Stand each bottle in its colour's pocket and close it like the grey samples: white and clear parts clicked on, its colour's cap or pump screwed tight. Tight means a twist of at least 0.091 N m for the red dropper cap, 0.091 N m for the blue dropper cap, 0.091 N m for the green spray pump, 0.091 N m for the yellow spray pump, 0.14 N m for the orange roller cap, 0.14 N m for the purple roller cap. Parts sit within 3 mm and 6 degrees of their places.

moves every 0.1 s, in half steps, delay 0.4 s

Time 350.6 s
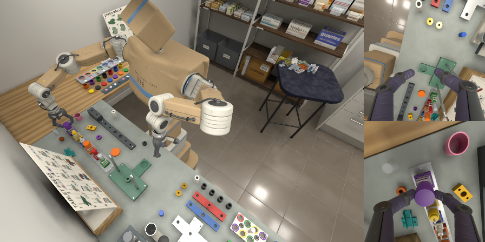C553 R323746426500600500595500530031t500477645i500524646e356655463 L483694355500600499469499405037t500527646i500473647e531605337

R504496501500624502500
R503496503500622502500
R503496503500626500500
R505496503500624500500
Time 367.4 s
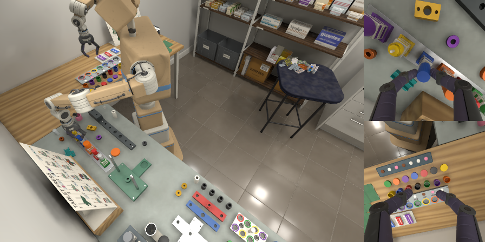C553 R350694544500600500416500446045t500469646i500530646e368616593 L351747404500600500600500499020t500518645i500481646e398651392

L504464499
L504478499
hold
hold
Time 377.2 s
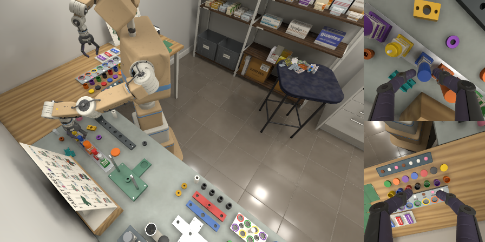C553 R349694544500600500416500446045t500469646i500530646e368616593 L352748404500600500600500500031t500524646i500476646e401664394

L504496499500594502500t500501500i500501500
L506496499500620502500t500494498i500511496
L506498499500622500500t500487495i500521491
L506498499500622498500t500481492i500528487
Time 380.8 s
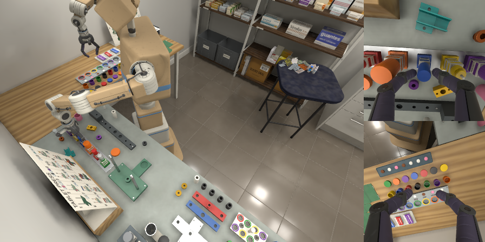C553 R349694544500600500416500446045t500469646i500530646e368616593 L351748404500600500411500546029t500523646i500477646e398653392

L506498499500376500500
L506498499500378500500
L504498499500378500500
L504498499500378500500
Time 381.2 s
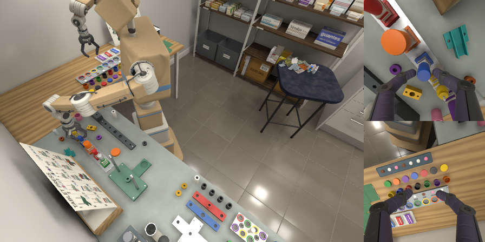C553 R349694544500600500416500446045t500469646i500530646e368616593 L351748404500600500408500462030t500524646i500477646e399657393

L504496499500378500500
L506496499500376500500
L506496499500384500500
L506498499500424500500
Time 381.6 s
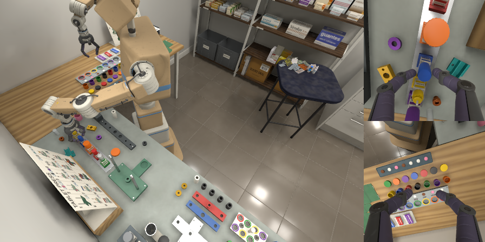C553 R349694544500600500416500446045t500469646i500530646e368616593 L351748404500600500470500405031t500524646i500477646e400660393

L504498501500470500500
hold
L504496499
hold
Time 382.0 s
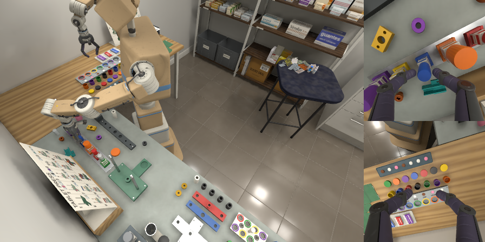C553 R349694544500600500416500446045t500469646i500530646e368616593 L351748404500600500552500414031t500524646i500477646e400663393

hold
Lt500496500i500504500
hold
Lt500496500i500504500
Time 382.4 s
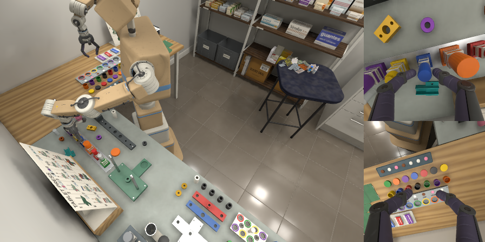C553 R349694544500600500416500446045t500469646i500530646e368616593 L351748404500600500563500422031t500524646i500477646e400663394

L506498499500508500500t500496500i500504500
L506498499500540500500t500496500i500504500
L504498501500578502500t500498499i500504499
L504498501500598502500t500491496i500515494
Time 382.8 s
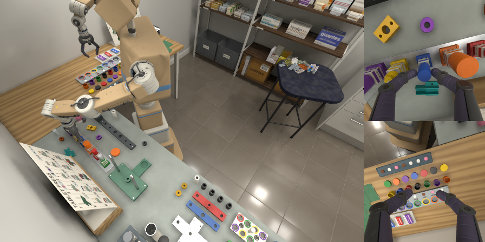C553 R349694544500600500416500446045t500469646i500530646e368616593 L351748404500600500563500422024t500520646i500479646e400663394

L506498499500602500500t500484493i500525489
L507498497500602500500t500482492i500527487
L504496499500602500500t500482493
L504496499500602500500t500481492i500526488
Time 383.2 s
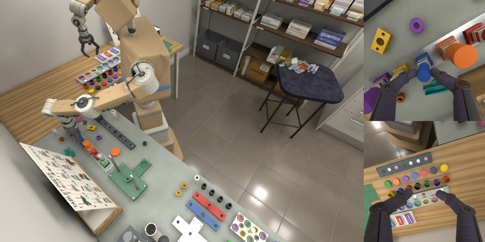C553 R349694544500600500416500446045t500469646i500530646e368616593 L351749404500600500530500405022t500519646i500481647e400663394

L504496499500604500500
L504498499500604500500t500482492
L504498499500602500500
L504496499500602500500
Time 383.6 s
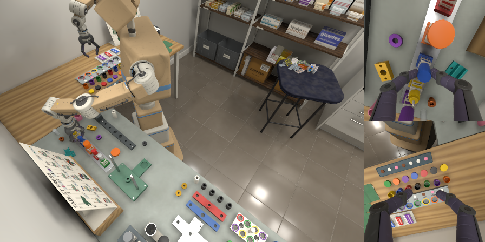C553 R349694544500600500416500446045t500469646i500530646e368616593 L351749404500600500461500408019t500518645i500483646e400661393

L504496499500602500500
L504498499502602500500
L504498499500600500500
L506496499500584500500
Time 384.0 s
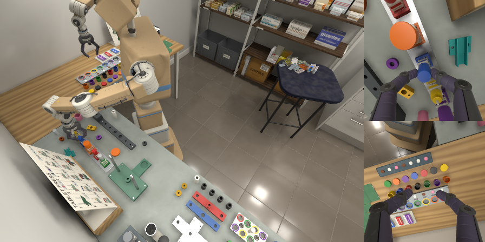C553 R349694544500600500416500446045t500469646i500530646e368616593 L351749404500600500409500459019t500518645i500482646e399659393

L504496499500568500500
L504496499502558500500
L504496499500554500500
L504496499500554502500
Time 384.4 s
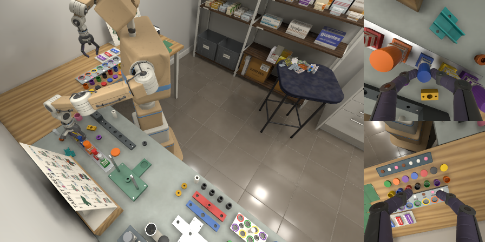C553 R349694544500600500416500446045t500469646i500530646e368616593 L351749404500600500404500527019t500518645i500482646e399656393

L504498501500554500500
L504498499500554500500
L504496499500554500500
L504496499500554500500
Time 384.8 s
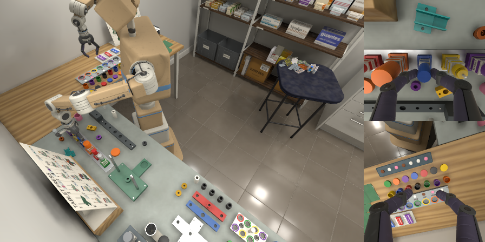C553 R349694544500600500416500446045t500469646i500530646e368616593 L351749404500600500423500564019t500518645i500482646e398653393

L504496499500556500500
L504498499502556500500
L504498499502554500500
L504496499500554500500
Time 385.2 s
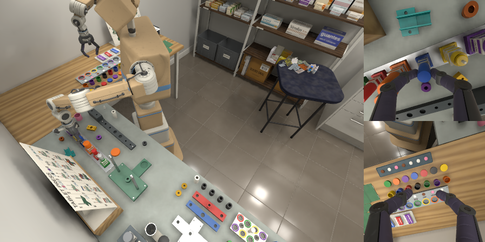C553 R349694544500600500416500446045t500469646i500530646e368616593 L351749404500600500452500588019t500518645i500482646e398652393

L504496499500552502500
L504498499500488500500
hold
hold
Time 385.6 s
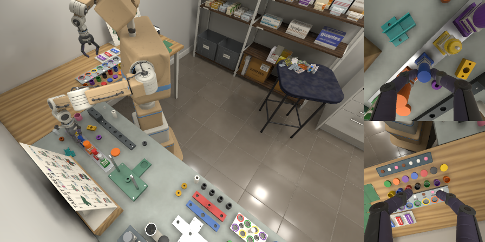C553 R349694544500600500416500446045t500469646i500530646e368616593 L351749404500600500489500599019t500518645i500482646e397649393

hold
hold
L504496499500520500500
L504496499500540500500
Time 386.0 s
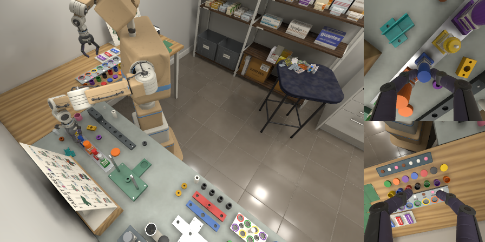C553 R349694544500600500416500446045t500469646i500530646e368616593 L351749404501600500489500599019t500518645i500482646e397649393

L504496499500550500500
L504496501502548500500
L504496499500496500500
hold
hold
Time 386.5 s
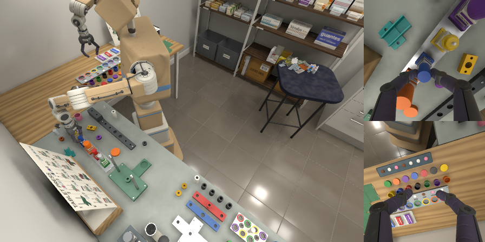C553 R349694544500600500416500446045t500469646i500530646e368616593 L351749404501600500502500600019t500518645i500482646e397648394

L504498499
hold
R503498497t500503500i500497500 Lt500485494i500523490
R508512483500496500500t500505500i500490500e489492483 Lt500494498i500510497
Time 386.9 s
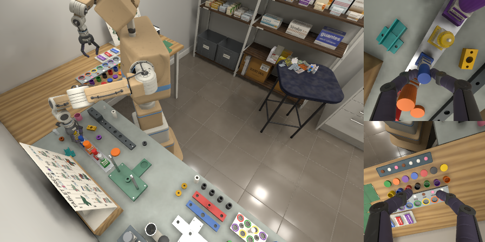C553 R349694544500600500416500446045t500469646i500530646e368616593 L352749404501600500509500600018t500517645i500483646e397648394

R512532464500492500500i500494500e477486466 L504496499t500501500i500499500
R517554440500486500500t500505500i500495500e457492442 Lt500503500i500497500
R521570423500482500500t500505500i500496500e440512419 L502494498t500504500i500496500
R523580413498476500500t500502500i500499500e435528406 L502476498i500497500
R526584409498472502500t500504499i500493498e437538396 L504454499i500497500
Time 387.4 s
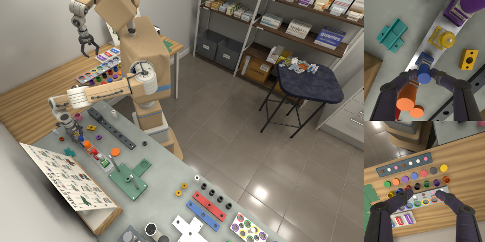C553 R350696542500600500417500445037t500473646i500526646e366614589 L352749404501600500509500600019t500518645i500482646e397648394

R528584408498470502500t500502500i500499500 L523436499t500502500
R528584408498470502500t500506498i500491497 L546430496t500502500i500498500
R529582406498468500500t500513496i500483494 L571420493
R529580406498468500500t500499501i500502501 L592414491
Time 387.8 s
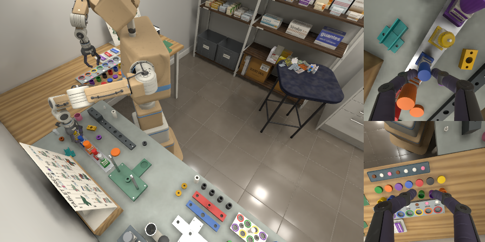C553 R353709529501600501423501436028t500477646i500522646e356616576 L351747404501600500509500600027t500522645i500479646e397647394

R531580404498468502500 L602408492t500501500
R529580406498470502500i500511504 L604406494
R528580410498474502500e512568396 L599404495500500498500
R524580417498476502500e522564407 L597404495e567436455
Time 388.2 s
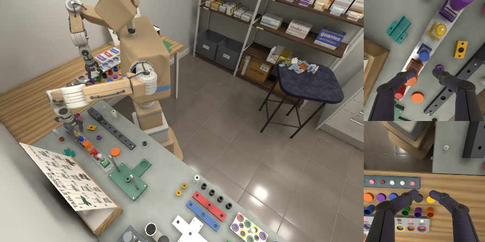C553 R357727511500600501439501421014t500483644i500514644e346627553 L359734403500600500508500600031t500524646i500476646e401635383

R520572437498482502500e524558429 L599406495e570436460
R513554460498488502500e517542461 L595408496
R505532485 L579428497
R501512496 L560444499e550462488
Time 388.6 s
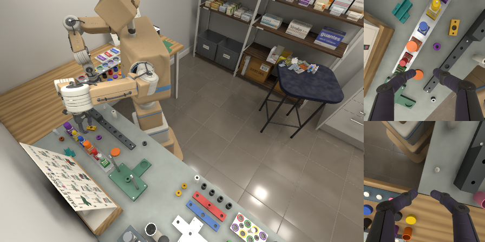C553 R363744492500600501456501410024t500479646i500520646e346640530 L378715401499600500509500600032t500525646i500476646e414621369

L534466501e529472498
R502498502498500500500 Le508488502
L503496503500500498500
hold
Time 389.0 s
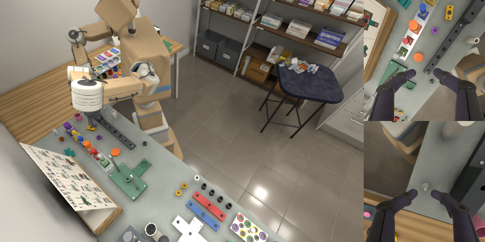C553 R365756482500600501465501406025t500479646i500520646e350650519 L397698400499600500509500600032t500525646i500476646e429609361

hold
hold
L501498504
R499498504 L500496508
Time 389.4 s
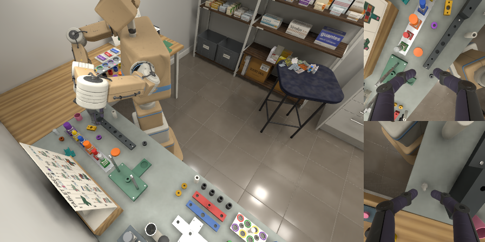C553 R365756482500600500465500406025t500479646i500520646e350650519 L401694399500600500509500600032t500525646i500476646e433605360

hold
R499498504
L502498502
hold
R502504502
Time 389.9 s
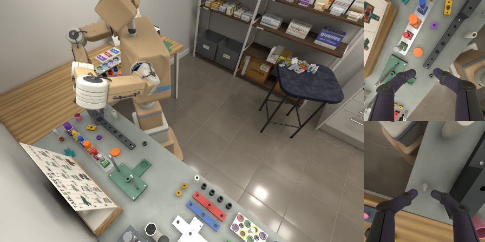C553 R365756482500600500465500406025t500479646i500520646e350650520 L401694400500600500509500600032t500525646i500476646e433605361

R500518500e503528503
R500530500e505542505
R500532500
R502526502t500506500i500495500
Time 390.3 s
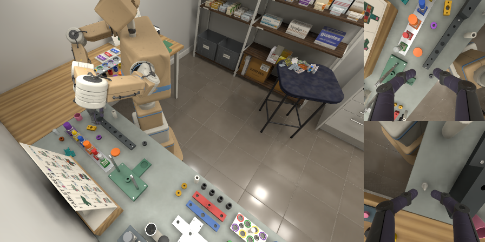C553 R365756482500600500465500406025t500479646i500520646e350650520 L401694400500600500509500600032t500525646i500476646e433605361

hold
R502502502t500506500
Rt500506500i500495500
R502498502t500506500i500495500
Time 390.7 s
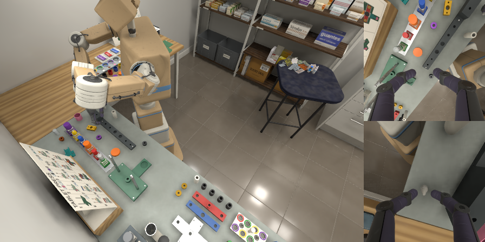C553 R365762482500600500465500406025t500479646i500520646e351656520 L400694400500600500509500600032t500525646i500476646e433605361

Rt500506500i500495500
Rt500506500i500495500
Rt500502499i500498499
Rt500505497i500493497
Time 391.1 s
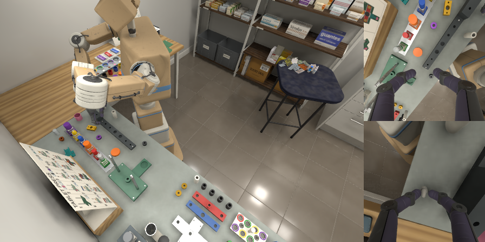C553 R365763482500600500465500406011t500487646i500514647e351658520 L401694400500600500509500600032t500525646i500476646e433605361

Rt500505497i500491496
R499488504t500506497i500490496
R496466507
R488440518i500491497
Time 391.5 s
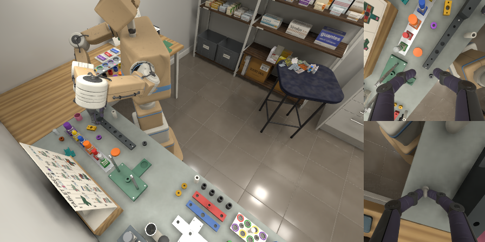C553 R365763482500600500465500406006t500490647i500513647e351658520 L401694400500600500509500600032t500525646i500476646e433605361

R472418535
R453408555
R437412572e478422583 Le498500502
R426426584
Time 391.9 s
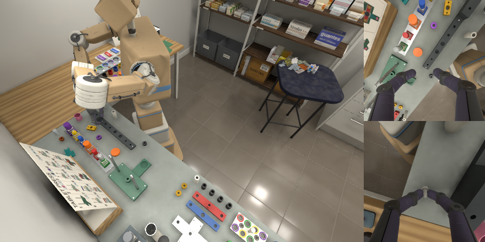C553 R364757483500600500465500406004t500491646i500512646e349653523 L401694400500600500509500600032t500525646i500476646e433605361

R419446589
R416460592
R416468592
R426470586e511474570
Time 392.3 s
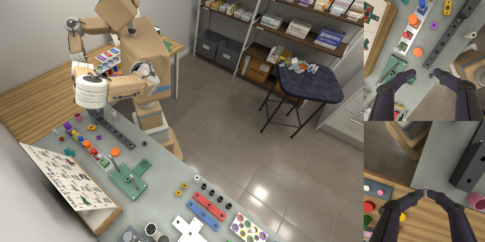C553 R354742494500600499465499406004t500491646i500512647e345642535 L401694400500600500509500600032t500525646i500476646e433605361

R444476568e510480547
R464482545e506494528
R483490521e502504511
hold
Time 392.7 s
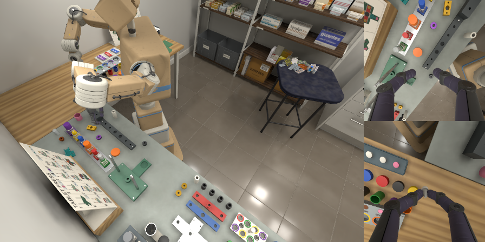C553 R336734513500600499465500406004t500491646i500512647e346634555 L400694400500600500509500600032t500525646i500476646e433605361

hold
hold
hold
hold
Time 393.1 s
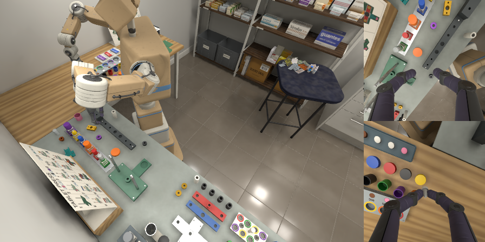C553 R330732521500600500465500406004t500491646i500512647e347632563 L400694400500600500509500600032t500525646i500476646e433605361

R502498498
hold
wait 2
B500500502
B498499512
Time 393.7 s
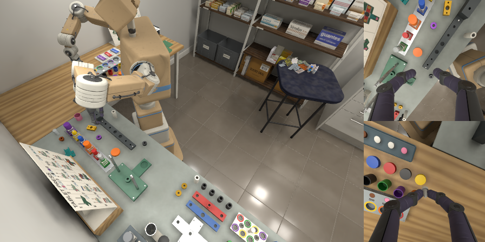C553 R330732521500600500465500406004t500491646i500512647e347632563 L400694400500600500509500600032t500525646i500476646e433605361

B496498528
R504496499 B494497544
B492497558
B490496567
B489495574
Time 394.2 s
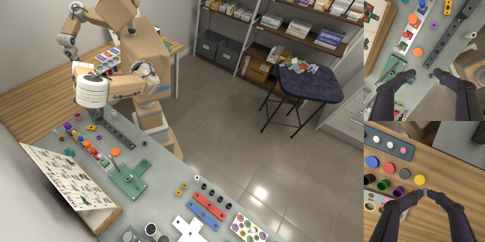C553 R329732519500600500466500406004t500491646i500512647e346632562 L401694400500600500508500600032t500525646i500476646e434605361

B489495575
B490495572
B491496563
B493497552
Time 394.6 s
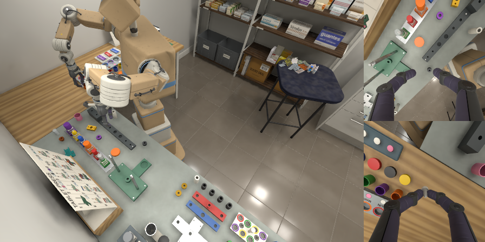C553 R328732503500600500481500402004t500491646i500512647e338632548 L417694396500600500492500600032t500525646i500476646e455605363

B495498537
B497499520
B500499512
B503499516
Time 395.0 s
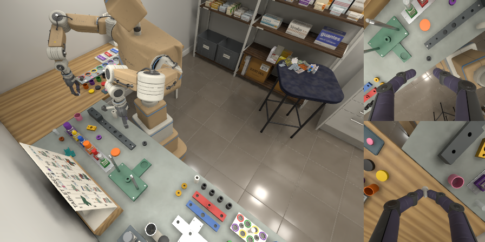C553 R329731482500600500501500400004t500491646i500512647e330632528 L438694395500600500473500596032t500525646i500476646e482605370

B506499532
B508499548
B510499561
B512499570
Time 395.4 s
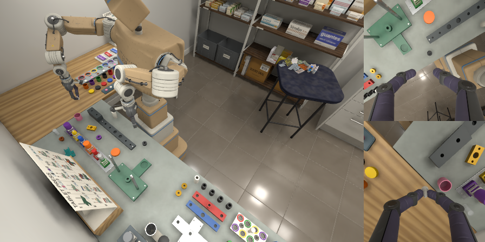C553 R330731475500600500508500400004t500491646i500512647e328632520 L445694396500600500465500594032t500525646i500476646e491605374

B512499572
B513499574
B512498569
B510498561
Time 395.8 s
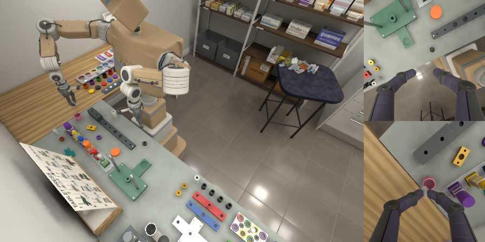C553 R330732458500600500521500402004t500491646i500512647e323632502 L454694394500600500454500589032t500525646i500476646e503605378

B508499549
B505500532
Rt500505498i500490496 B503500515
hold
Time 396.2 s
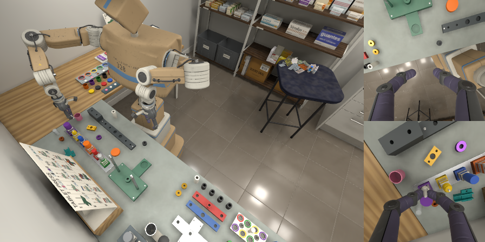C553 R336732430500600500540500408004t500491646i500512647e319632473 L470694393500600500437500578032t500525646i500476646e521605387

hold
hold
hold
hold
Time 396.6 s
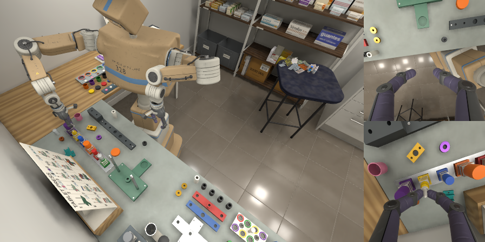C553 R341731417500600500549500413004t500491646i500511647e320632458 L478694393500600500430500571032t500525646i500476646e529605393

R491500496
R480504489
R483516492
R493524496500498500500
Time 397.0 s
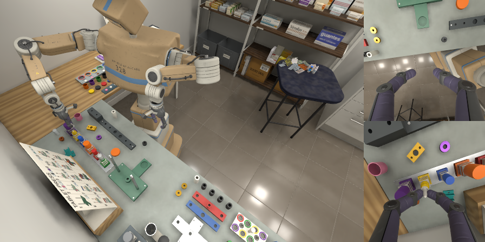C553 R340731417500600500549500413004t500491646i500511647e319632458 L478694393500600500430500571032t500525646i500476646e529605393

R500518500
R502506502
hold
hold
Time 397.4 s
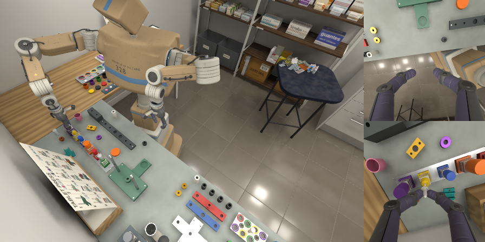C553 R337733415500600500549500413004t500491646i500511647e320633457 L478694393500600500430500571032t500525646i500476646e529605393

R500510502495500497500
R500522502489500494500
R499520504
hold
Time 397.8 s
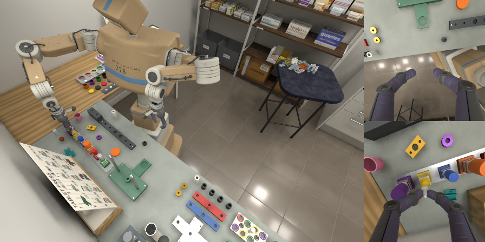C553 R337736415500600500550500413004t500491646i500511647e320635457 L478694393500600500430500571032t500525646i500476646e529605393

hold
R502496500
hold
R502498500
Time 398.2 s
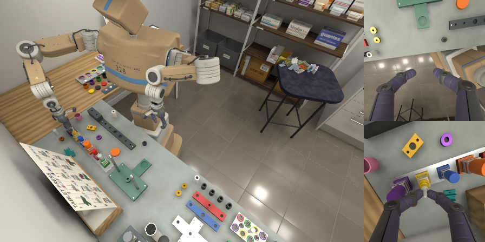C553 R337739415503600496550495413004t500491646i500511647e318637459 L478694393500600500430500571032t500525646i500476646e529605393

R502500500
R502504500
R502508500
R502510502
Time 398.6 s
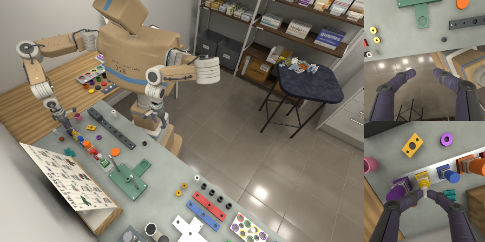C553 R337740415503600496550495413004t500491646i500511647e318637459 L478694393500600500430500571032t500525646i500476646e529605393

hold
R501504504
hold
hold
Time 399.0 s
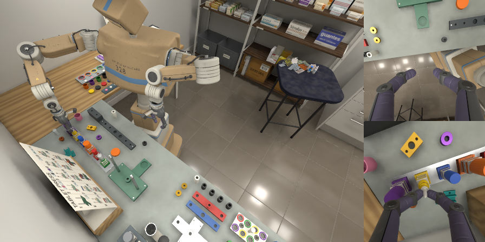C553 R337741415503600495550495413004t500491646i500511646e318638459 L478694393500600500430500571032t500525646i500476646e529605393

hold
R501502504498500498500
R501504504
R501506504498500498500
R503512505498500498500e495520503
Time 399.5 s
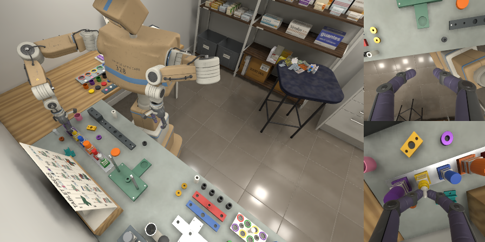C553 R337741415503600495550494413004t500491646i500511646e318639459 L478694393500600500430500571032t500525646i500476646e529605393

R503512505e496522501
hold
hold
hold
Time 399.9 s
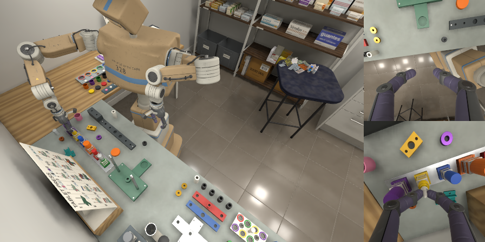C553 R337742415504600494550493413004t500491646i500511646e317639460 L478694393500600500430500571032t500525646i500476646e529605393

Rt500505499i500491497
R501500504t500502500i500496499
R502498502t500499500i500501500
R502498502t500498500i500502500
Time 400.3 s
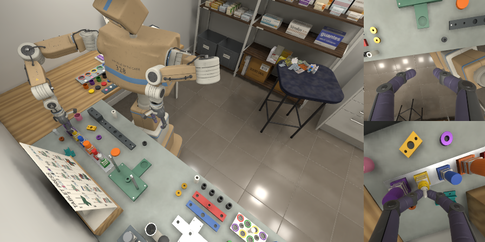C553 R337742415505600494550492413004t500491646i500511646e317641461 L478694393500600500430500571032t500525646i500476646e529605393

R502494502t500496500i500504500
R502476502t500492500i500506500
R500456502t500492500
R487456503t500495500i500503500
